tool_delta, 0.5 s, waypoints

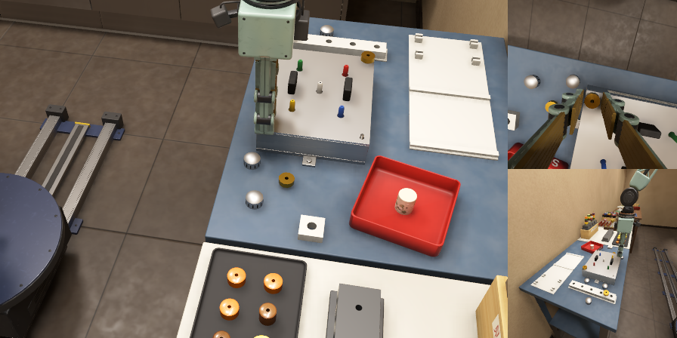R 29 703 766, 0 100 0, 10 0 99, 35. Camera 782, 1 74 67, 100 -1 0

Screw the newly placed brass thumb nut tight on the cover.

R500499500501500405500
